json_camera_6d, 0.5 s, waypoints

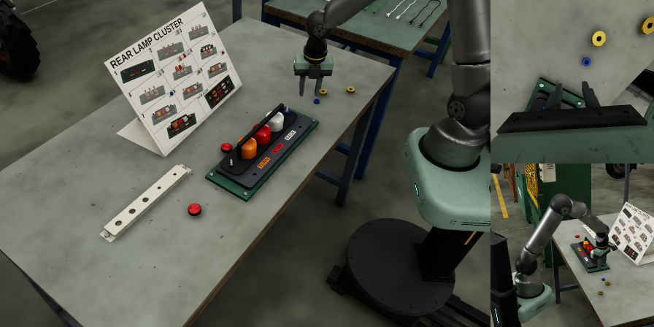R 203 -228 1239, -1 69 72, 100 2 0, 37. Base. Camera 810, 1 -69 -73
{"arm": {"position": [0.203, -0.228, 1.239], "rotation": [0.015, -0.725, 0.689, 1.000, 0.017, -0.005], "gripper": 0.037}, "base": [0.000, 0.000, 0.000]}

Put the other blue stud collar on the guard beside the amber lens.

{"arm": {"position": [0.240, -0.228, 1.292], "rotation": [0.102, -0.720, 0.687, 0.995, 0.080, -0.064], "gripper": 0.037}, "base": [0.000, 0.000, 0.000]}
